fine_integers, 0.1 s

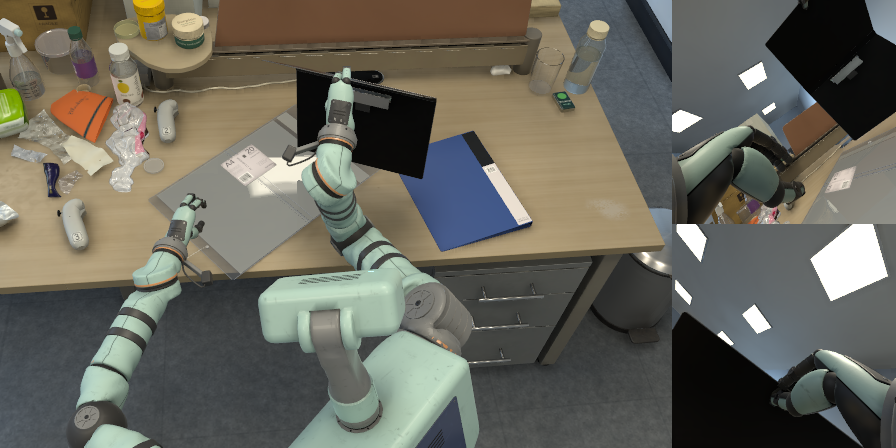R 491 -418 449, 50 -81 -30, 9 -30 95, 0, tips 13 36 104, 17 44 105, 6 44 105. L 656 -186 148, 28 -70 -65, -42 52 -74, 24, tips 13 -21 105, 18 -58 105, 3 -57 105. Camera -83 363 1307, 36 -49 -80, -78 -63 4
49096,-41773,44883,18475,4389,4307,0,1331,3632,10409,1729,4399,10547,644,4438,10476,65567,-18644,14753,-7944,26763,-12723,2439,1275,-2052,10453,1780,-5768,10526,315,-5735,10521

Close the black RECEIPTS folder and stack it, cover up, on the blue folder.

46977,-42888,45164,18622,2695,3104,0,1889,6707,8612,1580,2303,9334,462,3321,9829,65571,-18649,14764,-7942,26763,-12720,2410,1271,-2065,10453,1769,-5699,10508,317,-5671,10518
